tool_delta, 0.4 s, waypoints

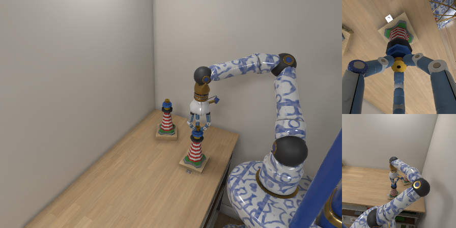R 133 619 821, 0 100 0, 2 0 -100, 19, tips 0 -18 146, 16 7 145, -15 9 145. Base. Camera 843, 1 56 83, 100 -2 0

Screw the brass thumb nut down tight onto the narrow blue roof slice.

R500500498500500597485t500513493i481493489m516489490 B500500500
